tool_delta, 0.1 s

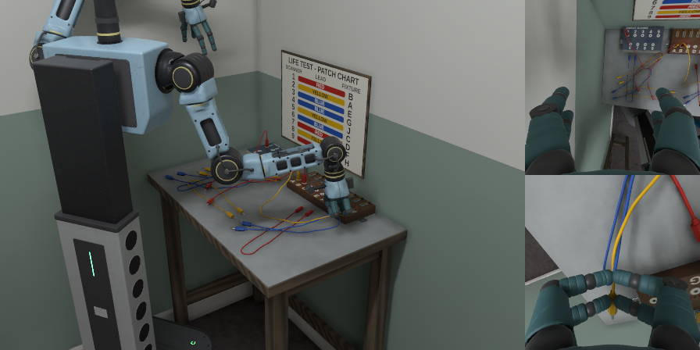R 217 801 1373, 12 99 -3, -17 5 98, 0, tips 19 -5 109, 19 7 109, -19 9 109, -19 -9 109. L -220 353 1786, 9 96 27, 59 17 -79, 112, tips 19 66 131, 19 -66 131, -19 -66 131, -19 66 131. Base. Camera 853, -1 43 90, 100 2 0

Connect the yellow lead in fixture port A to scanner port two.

R499541442512479469501t500509492i500487489m500486488r500514488 L500499500500500500500 B500500500
